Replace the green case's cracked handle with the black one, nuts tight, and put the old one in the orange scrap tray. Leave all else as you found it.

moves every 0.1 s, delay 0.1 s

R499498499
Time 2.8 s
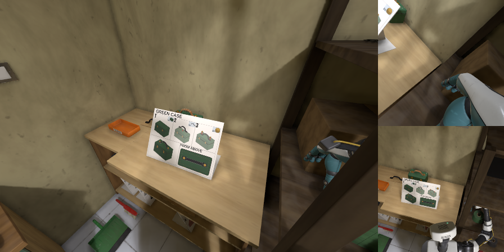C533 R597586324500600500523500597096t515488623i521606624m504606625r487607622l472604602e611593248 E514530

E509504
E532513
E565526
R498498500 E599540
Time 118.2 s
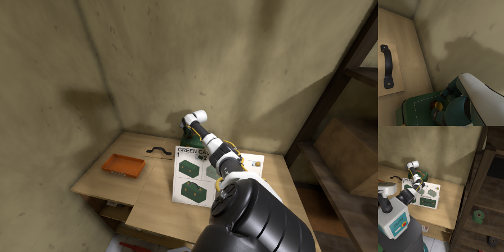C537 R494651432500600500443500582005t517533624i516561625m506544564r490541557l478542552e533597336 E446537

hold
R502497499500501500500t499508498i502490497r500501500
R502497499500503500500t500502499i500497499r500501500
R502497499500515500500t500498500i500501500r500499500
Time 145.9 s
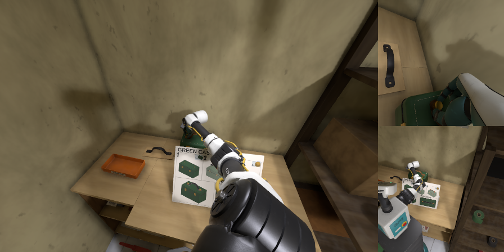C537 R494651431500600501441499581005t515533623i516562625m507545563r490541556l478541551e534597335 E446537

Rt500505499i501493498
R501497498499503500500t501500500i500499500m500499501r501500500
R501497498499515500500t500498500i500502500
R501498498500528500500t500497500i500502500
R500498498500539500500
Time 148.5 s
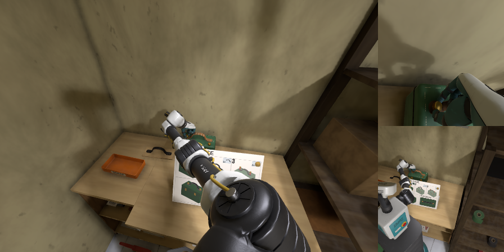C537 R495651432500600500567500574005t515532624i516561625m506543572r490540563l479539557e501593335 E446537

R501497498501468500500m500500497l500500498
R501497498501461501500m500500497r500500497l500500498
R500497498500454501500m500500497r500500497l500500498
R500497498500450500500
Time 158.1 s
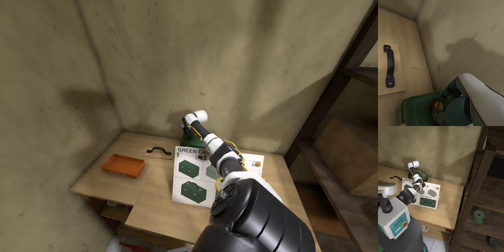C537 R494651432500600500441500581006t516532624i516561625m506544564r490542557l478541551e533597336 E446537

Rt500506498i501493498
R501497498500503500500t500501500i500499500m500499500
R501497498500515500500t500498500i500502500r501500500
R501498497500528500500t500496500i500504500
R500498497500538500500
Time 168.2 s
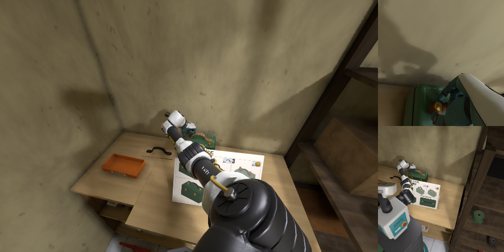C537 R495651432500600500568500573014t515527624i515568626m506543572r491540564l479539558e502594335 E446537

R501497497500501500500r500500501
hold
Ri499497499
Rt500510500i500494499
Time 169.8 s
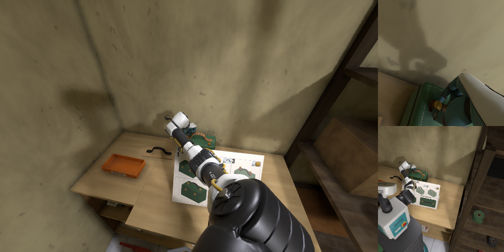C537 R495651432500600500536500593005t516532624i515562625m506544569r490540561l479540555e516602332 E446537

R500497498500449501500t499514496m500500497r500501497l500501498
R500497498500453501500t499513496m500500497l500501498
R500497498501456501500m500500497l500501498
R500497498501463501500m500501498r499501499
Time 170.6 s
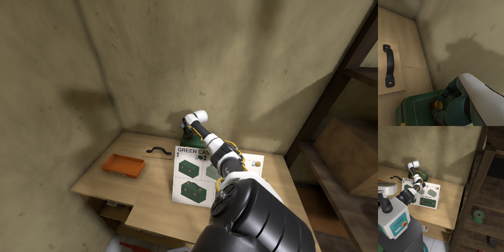C537 R494651431500600500441500581005t515534624i515562625m507545563r490541557l478541551e533597335 E446537

R500497498500500500500t500511497i502487496
Rt500505499i501494499r500499500
R500497498500501500500t501500500i500501500
R500498498500511500500t500498500i500503500
R500498498500524500500t500496500i500505500
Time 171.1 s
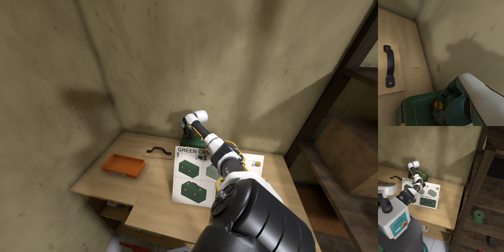C537 R494650432500600500441499581006t515533624i515563626m507545563r490542556l478541551e534597336 E446537

R500498498500534500500
R500498498500541500500i500502500
R500498498500547499500t500497500m500499504r500500503l501498502
R499498498500551499500m500498507r500499504l501498505
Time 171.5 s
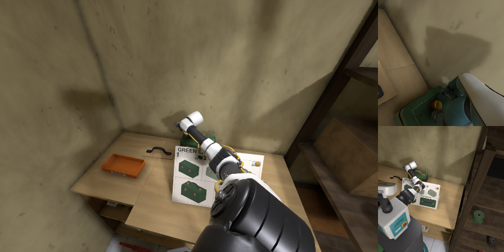C537 R494650432499600500477500597012t515529624i515567626m507545563r490542556l478541551e531601333 E446537

R499499498500552499500m500498508r500499507l501498505
R499498498500546500500m500498504l500499503
R500498498500537499500m500500502r500500504l500500502
R501498498500530499500m500500502r500500502l500500502
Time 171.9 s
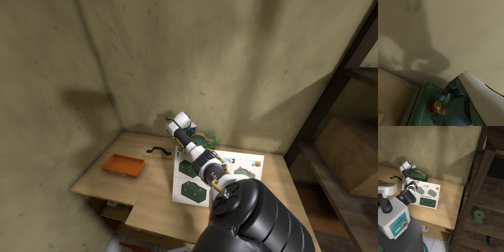C537 R494650432499600500542500591013t515527624i515567625m507542571r490540563l479539556e514602332 E446537

R501498498500526499500r500500502
R500498497500517500500r500500502l500500502
Rm499501501
hold
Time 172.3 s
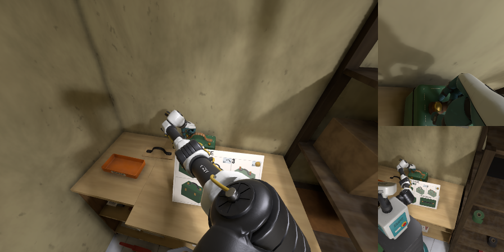C537 R495650432499600500571500571013t515527624i515567625m507542572r490540565l479539558e500593336 E446537

Rm500501501
Rt500501500i500499500m500501501
Rt500505500i500495500
hold
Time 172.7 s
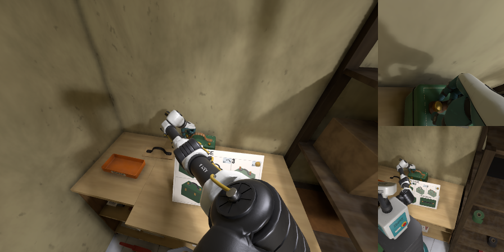C537 R495651432499600500571500570014t515527624i515567626m506543573r490540566l478539559e500592336 E446537

Rt500505500i500495500
R500497498500499500500t500500499i500494500
Rt500501500i500498500
Rt501506498i501494498r500500499
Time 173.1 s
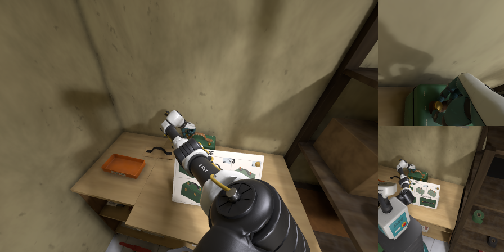C537 R495651432500600500571500570007t515531625i515562626m506543574r490540566l478539559e500592336 E446537

R501498497500493500500t501513497i502490496m500500497r500500497l501501498
R501498497500482500500t501516495i502487495
R501497497501473500500m500500497r500500497l501501497
R501497498501468500500t501514496m500500497r500500497
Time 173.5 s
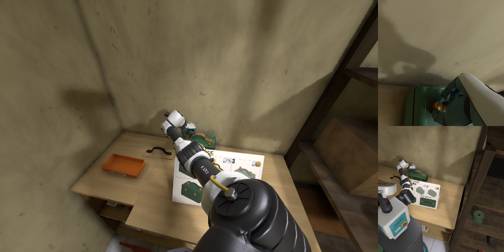C537 R495651432500600500564500577005t515532624i516561625m506544572r490541564l479540558e504596334 E446537

R501497498500461500500i502487496m500500497l500500498
R501497498500453500500m500500497r500500497l500500498
R501497498500449500500
R501497498500450500500m500500497r500500497l500501498
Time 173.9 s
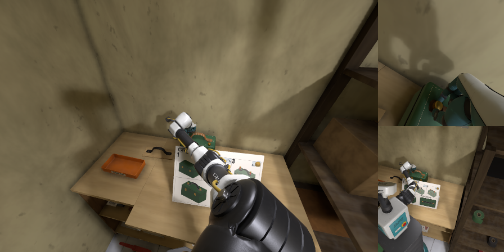C537 R494651432500600500518500598005t516533624i515561625m506544569r490540561l479540555e521603332 E446537

R500497498500454501500
R500497498500458501500
R500497498500465501500t499512496m500500497r500501498l500501498
R500497498501479501500
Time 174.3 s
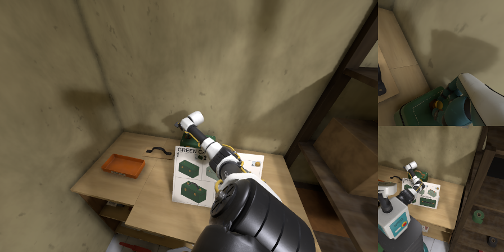C537 R494651431500600500457500590005t516534624i515562626m506544566r490540558l479541553e533599334 E446537

Ri503485494m500501498
Ri503485495m500501499r499501499
hold
Rt501510497i501488496
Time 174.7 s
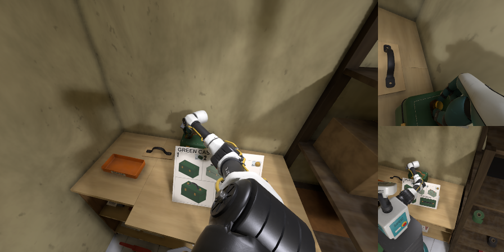C537 R494651431500600501441499581005t514533624i516561625m506545563r490541557l478542551e534597335 E446537

Rt500504499i500495499
R501497498499501500500t500499500i500501500r501499500
R501497498499512500500t500497500i500503500
R501498498500525500500t500496500i500504500
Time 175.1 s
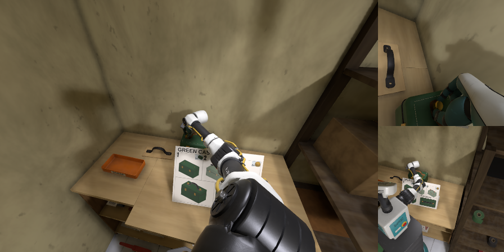C537 R494651431499600500441499581007t514532624i516562626m506545563r490542556l478542551e534597335 E446537

R500498498500535499500
R500499498500542500500i500502500
R499498498500547500500t501498500m500499502r500500502l500499501
R499499498500551500500m500499505r500500504
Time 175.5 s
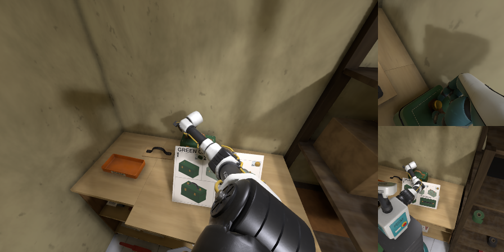C537 R494650432500600500479500598012t514529624i516566626m506545563r491541556l478542551e530602333 E446537

R499498499500552499500t501498500m500498507r499501505l500498505
R499498499500545499500i499501500m500499507r499499506l500499504
R499498498500536499500m500501504
R500498498500530499500m500501504r500499503l500500502
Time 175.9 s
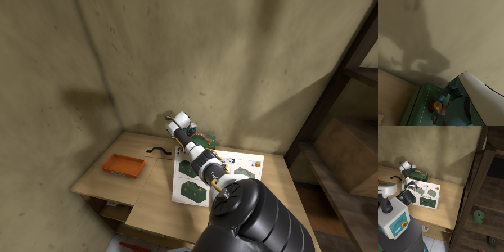C537 R494650432499600500543500590013t515527624i516567626m507543570r490541562l478540555e513602333 E446537

R501498497500526499500m500500502r500500502
R500497497500516499500m500500502r500500502l501500502
Rm500500501
Rl501500502
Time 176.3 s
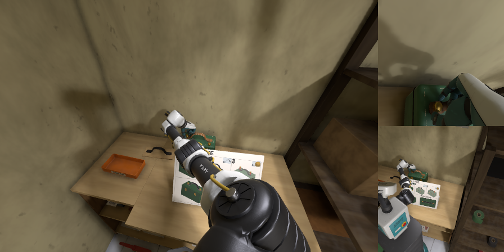C537 R495651432500600500571500571014t515527624i515568626m507543573r490540565l478540557e500592336 E446537

hold
Ri500498500l500499501
Rt500510501i500494500l500499501
hold
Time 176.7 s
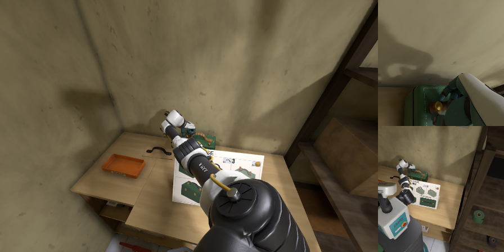C537 R495651432500600500571500570014t515527624i515567626m507543574r490540566l479540559e499592336 E446537

Rt500504500i501494500
R501498497t500503499
R502498497500499500500t501508497i501493498r500500499l500500499
Rt501514496i501488496m500500497r500500497l501500497
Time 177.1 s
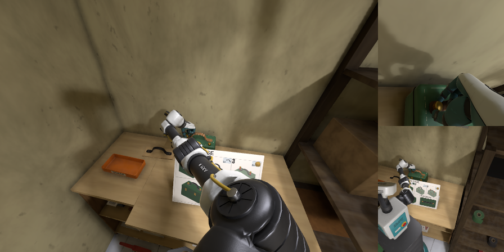C537 R495651432500600500571500570007t515531625i516562626m507543574r490540566l479539560e499592336 E446537

R501498498500492500500t501517495i502485495
R501497498500482500500i502486495m500500497r500500497l501501497
R501497497501474500500t501514496i502488496m500500497r500500497l501501497
R501497497501469500500t501515495i502487495m500500497
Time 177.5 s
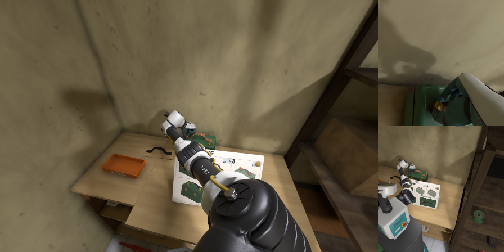C537 R495651432500600500563500578005t515532625i515561625m507544571r490540563l479539557e504596334 E446537

R501498498500460500500t501516495i502486495m500500497r500500497l500500498
R501498498500452500500m500500497r500501497l500500498
R501497498500449501500m500500497l500500498
R501497498500450501500
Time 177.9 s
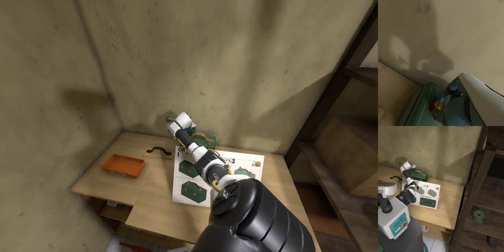C537 R495651432501600500518500598005t516533625i515561625m507544567r490540560l479540554e521604332 E446537

R500497498500453501500t500515495m500500497r500501498l500501498
R500497498500457500500
R500497498500465501500
R500497498501479501500m500501499r499501499l500501499
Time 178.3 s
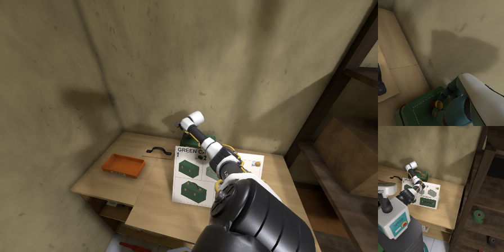C537 R494651431501600500457500590004t516534624i515562625m507544564r490541557l479541551e533599334 E446537

hold
Rt499512496i502486496r500501499
Rt499508498i501491498r500502499
Rt499505498i501493498r500501500
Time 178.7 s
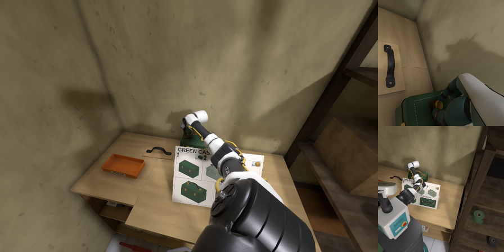C537 R494651431500600501441499581005t515534624i515562626m507545563r490542556l478542551e534597335 E446537

Rt500502499i500497499
R501498498499502500500t501500500i500500499r500499500
R501498498499512500500t501498500i500503500r500499500
R500498498500525500500t501496500i500504500
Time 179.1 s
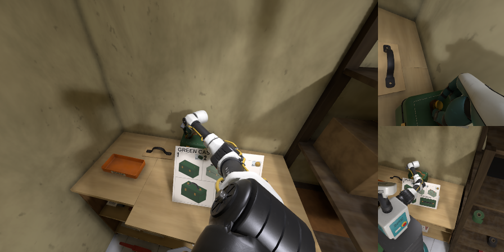C537 R494651431500600500443500582007t515532624i515563626m507545563r490542556l478542551e534597335 E446537

R500498497500535500500t500494500i500505500m500498503r500499504l501498502
R499498497500542500500i500503500m500497505l501498505
R500498498500547499500t499497500i500501500m499498507r500497505l500499504
R499498499500551499500m499500506r500499506l500499503
